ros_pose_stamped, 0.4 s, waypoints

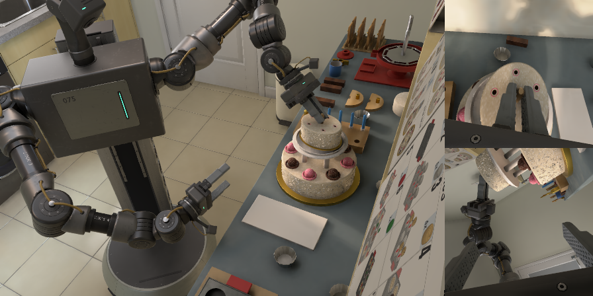R 364 321 961, -48 86 18, -36 0 -93, 110. L 333 620 1075, 61 43 -67, 58 -82 0, 9. Base. Camera 1135 226 1758, -74 10 -66, 22 97 -10
right_pose: {position: {x: 0.3645, y: 0.3209, z: 0.9610}, orientation: {x: -0.639, y: -0.059, z: 0.308, w: 0.703}}
right_gripper: {position: 0.1100}
left_pose: {position: {x: 0.3331, y: 0.6202, z: 1.0750}, orientation: {x: -0.871, y: -0.276, z: -0.387, w: 0.124}}
left_gripper: {position: 0.0088}
base: {forward: 0.0000, left: 0.0000, turn_left: 0.000}

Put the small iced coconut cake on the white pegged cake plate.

right_pose: {position: {x: 0.3644, y: 0.3204, z: 0.9613}, orientation: {x: -0.638, y: -0.059, z: 0.308, w: 0.703}}
left_pose: {position: {x: 0.3332, y: 0.6197, z: 1.0698}, orientation: {x: -0.871, y: -0.276, z: -0.388, w: 0.124}}
left_gripper: {position: 0.0063}
